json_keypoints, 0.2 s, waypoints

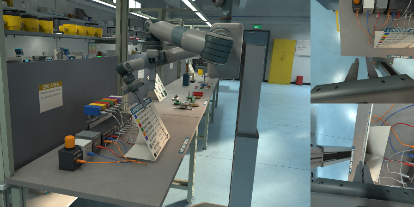R 480 151 1039, -49 -1 -87, 87 4 -49, 3. L 333 497 1219, 0 0 -100, 20 -98 0, 27. Base. Camera -6 1685 1405, 26 -94 -21, -96 -27 4
{"right": {"points": [538.8, 152.1, 1143.5, 469.6, 150.8, 1044.8, 489.4, 151.6, 1033.6]}, "left": {"points": [333.0, 496.5, 1339.2, 337.6, 473.8, 1219.2, 328.5, 519.6, 1219.3]}, "base": [0.0, 0.0, 0.000]}

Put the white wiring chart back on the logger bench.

{"right": {"points": [538.8, 154.3, 1141.2, 454.6, 151.8, 1050.7, 506.8, 153.1, 1021.7]}, "left": {"points": [333.7, 497.1, 1338.8, 338.3, 474.4, 1218.8, 329.1, 520.2, 1218.9]}, "base": [-0.1, -0.2, 0.000]}
